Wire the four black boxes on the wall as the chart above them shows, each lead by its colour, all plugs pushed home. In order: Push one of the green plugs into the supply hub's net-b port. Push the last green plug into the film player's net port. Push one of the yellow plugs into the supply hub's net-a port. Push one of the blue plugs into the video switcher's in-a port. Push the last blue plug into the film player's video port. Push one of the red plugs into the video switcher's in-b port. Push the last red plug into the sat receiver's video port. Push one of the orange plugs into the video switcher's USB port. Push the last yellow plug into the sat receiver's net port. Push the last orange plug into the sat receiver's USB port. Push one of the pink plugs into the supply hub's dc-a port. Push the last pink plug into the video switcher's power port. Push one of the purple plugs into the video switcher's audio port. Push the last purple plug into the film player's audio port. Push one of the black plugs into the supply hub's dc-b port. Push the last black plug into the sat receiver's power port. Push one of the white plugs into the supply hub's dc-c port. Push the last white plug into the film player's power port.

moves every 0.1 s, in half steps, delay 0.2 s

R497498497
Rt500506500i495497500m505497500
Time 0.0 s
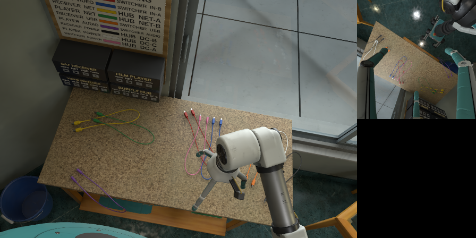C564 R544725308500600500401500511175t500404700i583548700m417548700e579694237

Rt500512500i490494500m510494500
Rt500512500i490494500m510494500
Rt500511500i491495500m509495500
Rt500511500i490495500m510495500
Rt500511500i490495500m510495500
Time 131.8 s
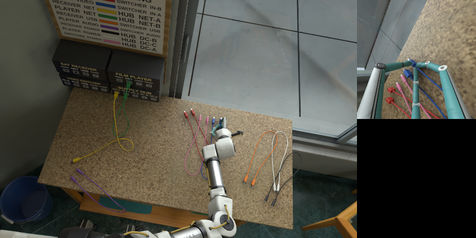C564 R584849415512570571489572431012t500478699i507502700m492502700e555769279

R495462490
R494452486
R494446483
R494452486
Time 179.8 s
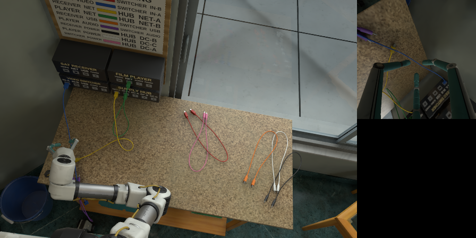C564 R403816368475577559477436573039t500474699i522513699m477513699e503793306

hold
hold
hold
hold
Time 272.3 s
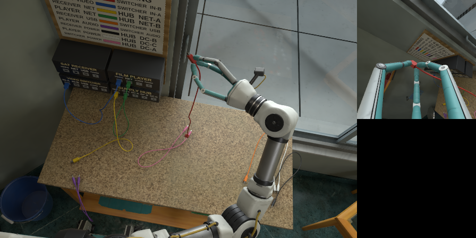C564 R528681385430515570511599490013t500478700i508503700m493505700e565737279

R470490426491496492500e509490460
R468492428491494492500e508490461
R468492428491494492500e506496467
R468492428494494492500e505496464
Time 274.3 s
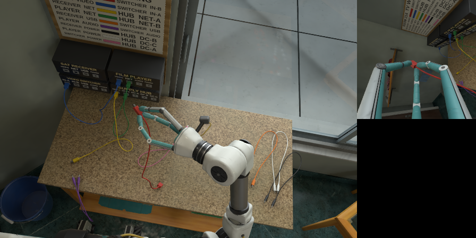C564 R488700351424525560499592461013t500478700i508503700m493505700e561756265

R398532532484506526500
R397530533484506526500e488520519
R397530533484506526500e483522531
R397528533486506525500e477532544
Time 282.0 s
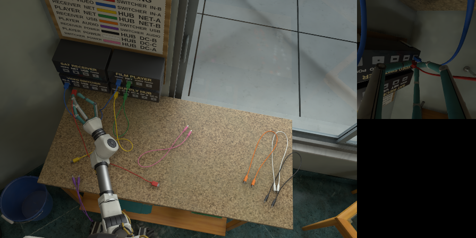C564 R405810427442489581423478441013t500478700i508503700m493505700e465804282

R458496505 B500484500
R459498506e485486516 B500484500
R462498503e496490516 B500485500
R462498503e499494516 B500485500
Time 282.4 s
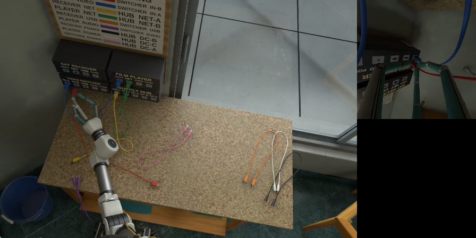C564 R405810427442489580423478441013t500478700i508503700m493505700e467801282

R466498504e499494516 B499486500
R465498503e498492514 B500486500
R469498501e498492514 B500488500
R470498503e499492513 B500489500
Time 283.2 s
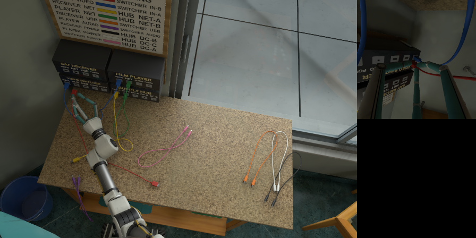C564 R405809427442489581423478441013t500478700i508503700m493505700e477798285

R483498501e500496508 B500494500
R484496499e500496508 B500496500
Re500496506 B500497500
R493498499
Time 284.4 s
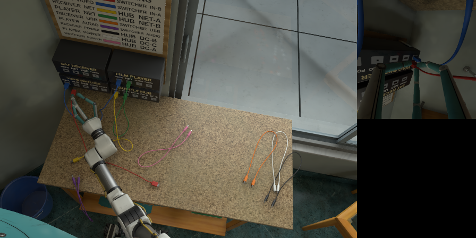C564 R404809427442489581422478441013t500478700i508503700m493505700e482797287

Re527506509
Re526506510
Re526504510
Re526502510
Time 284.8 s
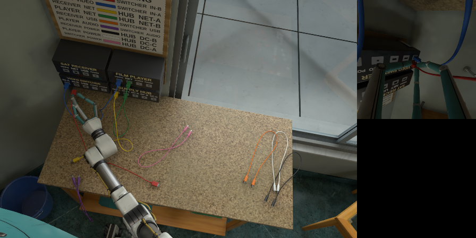C564 R404810427442489581422477441013t500478700i508503700m493505700e487799289

Re525502512
Re525502512
Re523500513
Re525500514
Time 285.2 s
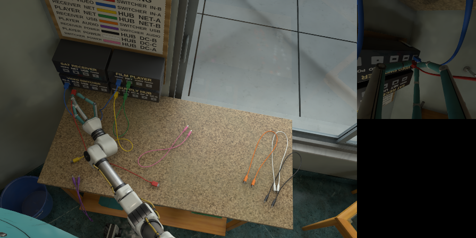C564 R404810427442489581422478441013t500478700i508503700m493505700e491800290

Re526498516
Re528498517
Re531496520
Re535494527
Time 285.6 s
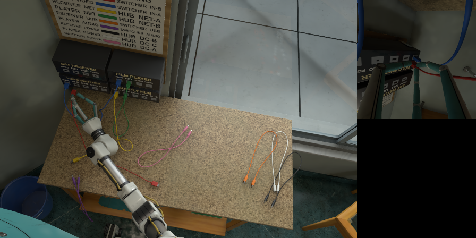C564 R404810427442489581422478441013t500478700i508503700m493505700e495800292

Re544488535
Re553480546
Re559472559
Re561462566
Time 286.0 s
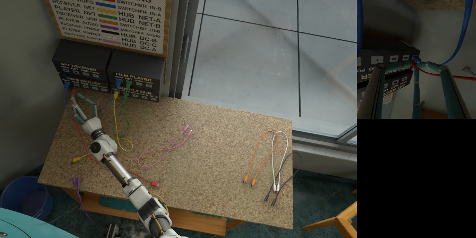C564 R404810427442489581422478441013t500478700i508503700m493505700e501799296

Re554452571
Re546446569
Re529458551
hold
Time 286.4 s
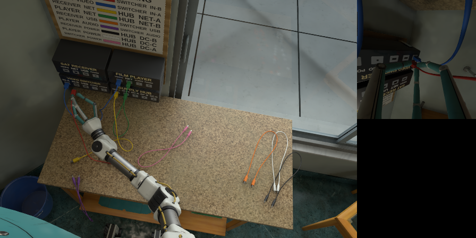C564 R404810427442489581422477441013t500478700i508503700m493505700e511793307

hold
hold
R497498500499500501500
R499498504497502503500
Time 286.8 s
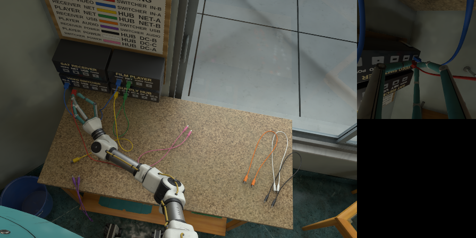C564 R405810427442489581422477441013t500478700i508503700m493505700e514788313

R499500510496506504500
R499500513495510506500
R501500514495510506500
R499498513495508506500
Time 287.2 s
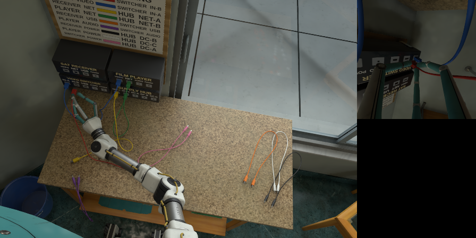C564 R405810428443489581422475442013t500478700i508503700m493505700e513788313

R498496511
R498494509499504501500
R496494507
R495496506
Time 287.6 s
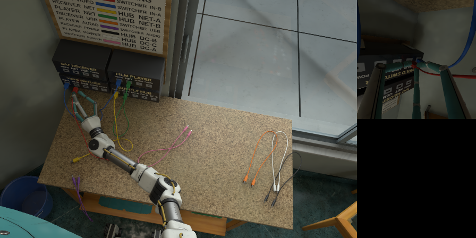C564 R405810431447490584420471447013t500478700i508503700m493505700e510788313

R496496504
R496496504
R499496504i497500500m502497500
Ri495501500m503495499
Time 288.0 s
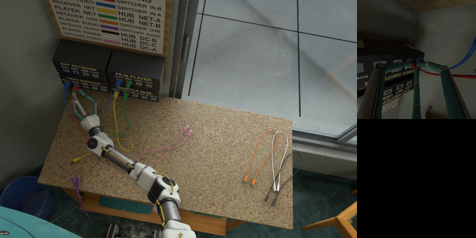C564 R405810432448490585420471448013t500478700i508503700m493505700e508787313

R500498503i493501499m505492498
Ri490500498m508490497
Ri488499496m510489496
Ri487498495m513488494
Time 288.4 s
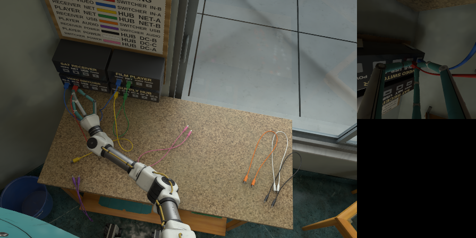C564 R405809433448490585420471448014t500478700i508504701m492505701e508787314

hold
hold
hold
R502500504500504500500
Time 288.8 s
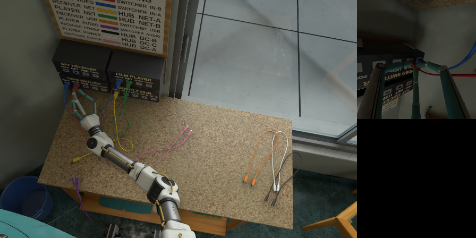C564 R404809432448490585420471448012t500478700i507502700m491502700e508787314

R500500503500508500500
R500500503500516500500
R499500501500526500500
R497500503497534500500
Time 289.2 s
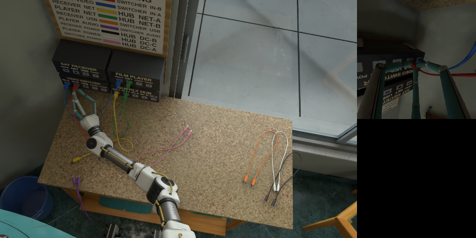C564 R404809433449490586419471449012t500478700i507502700m491502700e507787313

R496502504497540500500
R497502506497542500500i498501500m505502499
R499502507499540499500i497501500m508502498
R499500507499536499500i494500500m510501497e411464497
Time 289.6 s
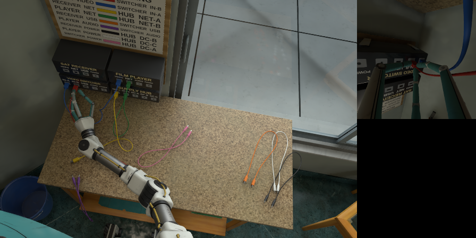C564 R404809432464490593412470463013t500478700i507503699m492502700e499788310

R500498506500528500500i490496498m510496496
R503496506500520500500i485491496m509490495e445462510
Ri481488493m508484494
R509494505500508500500
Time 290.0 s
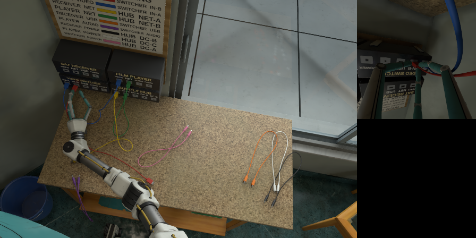C564 R404810433484491598406471482018t500478700i511508702m495509700e484784308

hold
Ri494500498m501500501
Ri492501497m503501501
R515494508i489501496m504501502
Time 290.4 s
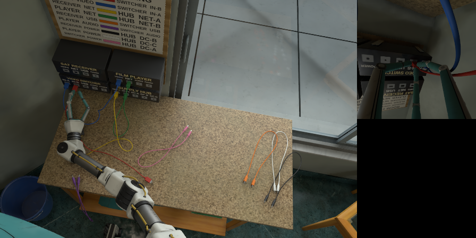C564 R404810433488491599405471486013t500478700i509502700m493502699e480782308

R512494508i485498495m505498501
R513494506i483495494m506494500
R515494508i482491493m508490498
R517494508
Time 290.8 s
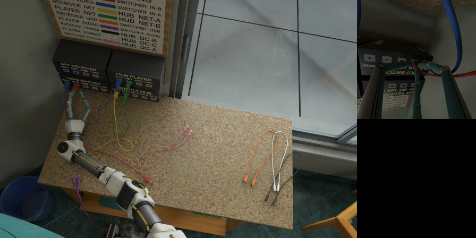C564 R405810433489491599405471486016t500478700i508507700m493507701e481782308

R519492509500504500500
R519492509i503499502m508499496
R516492509i505499503m510501495
Ri506499504m512502495
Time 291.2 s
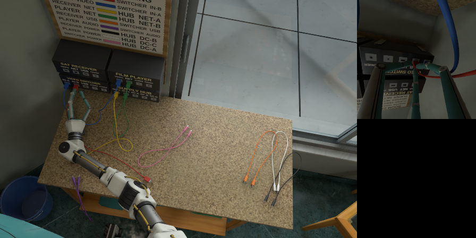C564 R406809432489491599405471487013t500478700i503503698m489503702e483783308

Ri505498504m514501494
R509494511i502497504m515499494
R506494511503502500500i497498502m514497494
hold
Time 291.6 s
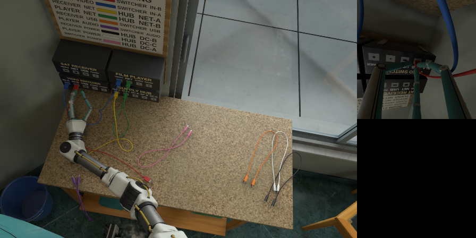C564 R407809432490491599405471487013t500478700i510503700m495505699e484784308

hold
hold
hold
R503492511
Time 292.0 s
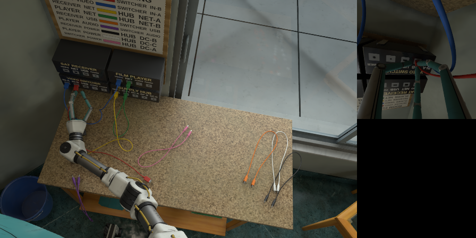C564 R407809432490491599405471487013t500478700i512502702m499505697e484784308

R501490511
R498490509
R498490509
R496490507
R496490507
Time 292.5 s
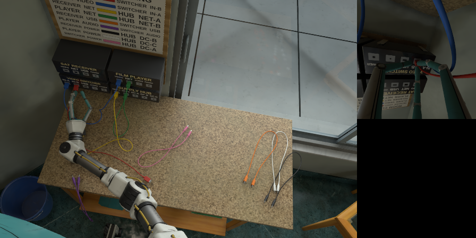C564 R407809432490491599405471487013t500478700i512501702m499504697e483783308

hold
hold
Ri487504495m487497506
Ri484508495m484494506
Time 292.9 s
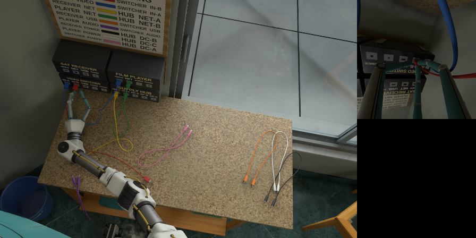C564 R405808432490491599405471488014t500478700i514502703m501505696e481783308

Ri483510494m482492505
Ri484506494m495499501
Ri487502495m504503499
R499490499501498501500i492495497m509506498
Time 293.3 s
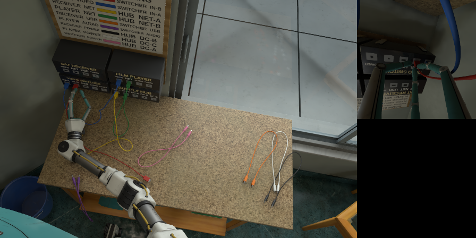C564 R406809433490491599405471488016t500478700i504507699m487499702e481782308

Ri501488500m515507496
Ri508484502m519506493
Ri510485503m522507492
Ri509487503m516505495
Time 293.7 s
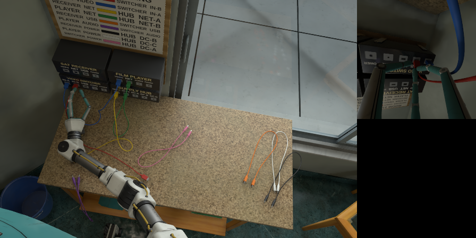C564 R406807433490490599405471487013t500478700i500507698m489502701e482782308

Ri502493502m509505499
Ri492501500m495500505
Ri482510497m487499506
Ri479509494m477497507
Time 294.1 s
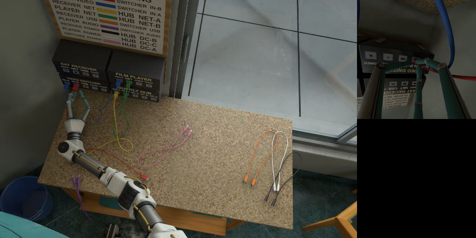C564 R405808432489491599405470487018t500478700i515495702m507505694e482783308

R505496507i482510494m473495505
Ri485510494m488497502
Ri492510497m506501498
Ri504509502m515502497
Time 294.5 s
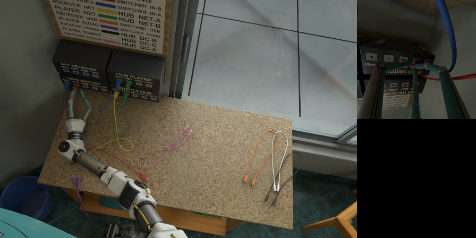C564 R406809433489491599405470487014t500478700i501503698m484502702e482783308

Ri513500505m512502497
Ri521493507m507501498
Ri521492506
Ri520491505
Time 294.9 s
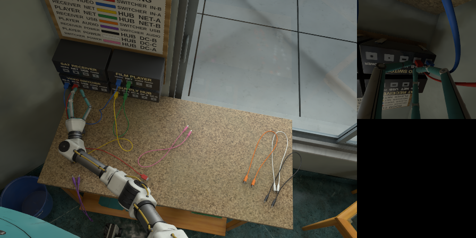C564 R406808433489490599405470487015t500478700i497508696m490503701e482783308

Ri519491505
hold
Ri515497505
R506506508499502499500i513502505
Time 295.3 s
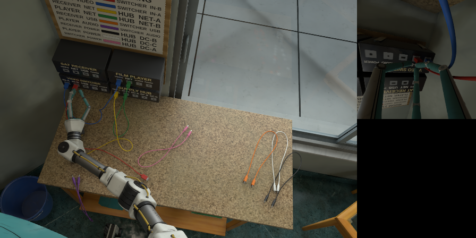C564 R405807432489490599405470486011t500478700i506500699m494504700e482783308

Ri512508505
Ri511512505
R505504507i512515505
Ri513515505
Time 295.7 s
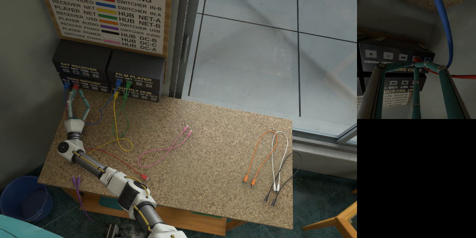C564 R405807432489490599405471487010t500478700i506499699m494504700e482783308

Ri515513505
Ri517507505
Ri519499504
Ri520492503
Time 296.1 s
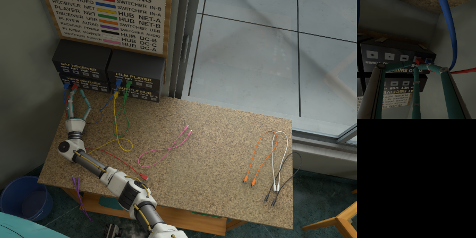C564 R406807433490490599405471487014t500478700i504510700m493504700e482783308

R499504501t500507500i509498499m493504500
R501504499i509500499
R501504493i509502500
R499504483i510502502
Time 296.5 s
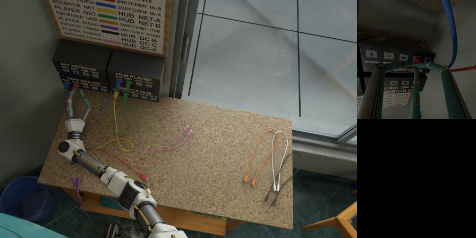C564 R406807433489490599405471487013t500480700i508506699m493504699e482783308

R498502479i510501502
R497502476i508502502
R499498477i503501501
R499498480i497500500
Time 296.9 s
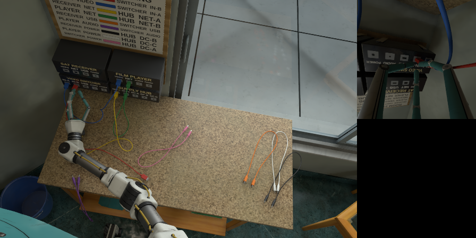C564 R406808431490490599405471487018t500485700i515507699m487508700e483784307

Ri495500500
R498498493i495500500
hold
hold
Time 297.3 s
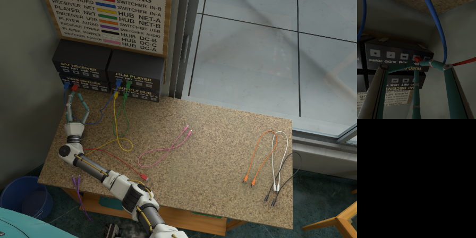C564 R406807428490490599405471487019t500485700i516508700m487508700e485787306

hold
hold
hold
hold
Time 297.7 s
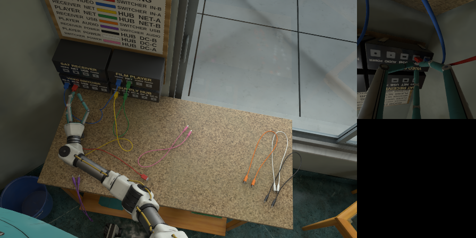C564 R406808428490490599405471487017t500485700i513508700m487508700e485787306

hold
hold
R503496497
hold
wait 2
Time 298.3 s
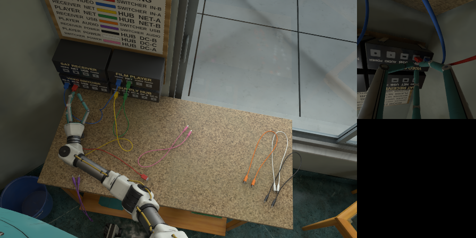C564 R406808428490490599405471487017t500485700i513508700m487508700e485787306

hold
R500502503500498497500
R502506510501494493500
R504510517501490487500
R502512521499488486500e519490523
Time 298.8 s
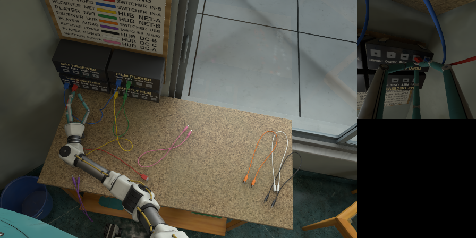C564 R406808428489490599405472487017t500485700i513508700m487508700e486787306

R497510521498490487500e511486524
R490504517498492490500
R488500510500496494500
R487496505
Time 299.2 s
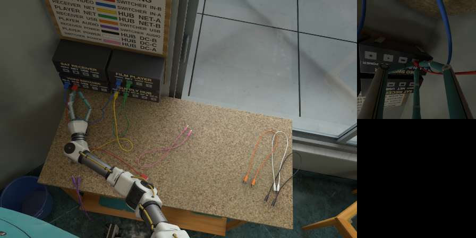C564 R406810432482492598404479481017t500485700i513508700m487508700e488786309

hold
hold
R499498499
hold
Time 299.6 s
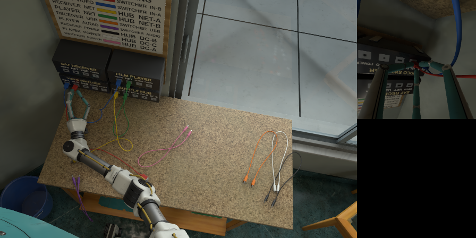C564 R404810433481492598404481480017t500485700i513508700m487508700e487784310

hold
hold
Ri493496500m508496500
hold
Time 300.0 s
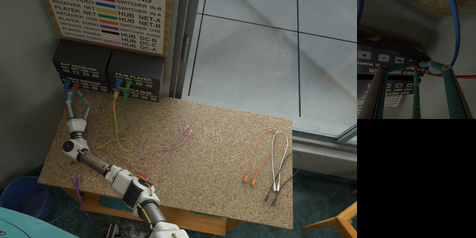C564 R404810433481492598404481480017t500485700i513508700m487508700e486784310

hold
Ri496498499m505497499
Ri493497498m507496498
Ri491496497m509495497
Ri489496496m511495496
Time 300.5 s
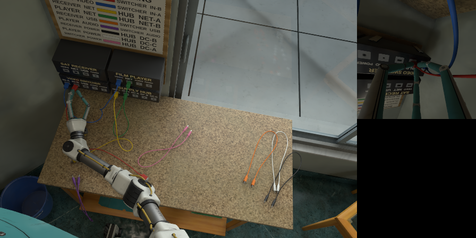C564 R403810433481492598404481480010t500485700i508504700m492504700e486784310

Ri487496496m513495496
Ri486497495m514496495
hold
hold
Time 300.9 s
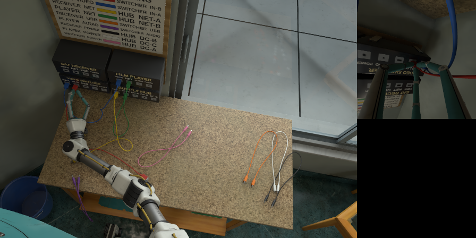C564 R403810433481492598404481480007t500485700i507502700m492503700e486784310

hold
R504496501
R506496503
R509494502
R512494505
R513494506
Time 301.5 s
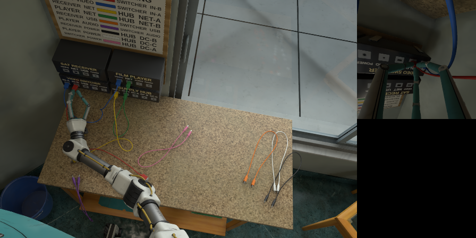C564 R404810433481492598404481480007t500485700i507502700m493503700e487784310

R513494509i498501499m502500499
R513494512i496501499m503499499
R512496516i494500499m504498498
R511496518i492497498m506494498
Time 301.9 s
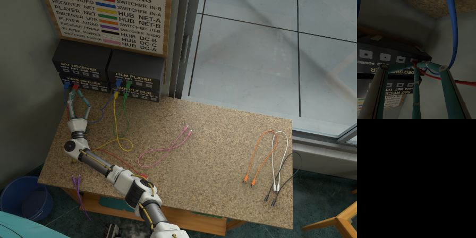C564 R405809433481492598404480479008t500485700i508504700m493504700e489785310

R509496519i490494498m508491497
R510496522i488491497m510488496
R511496524
R511494526
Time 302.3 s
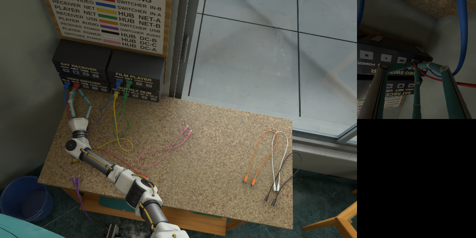C564 R405810434480492598404481479010t500485700i507506700m492506700e489784311

R501500501500500500500i499499501m508500499
R501500501m512501498
Rm515501497
Ri498499500m519499496
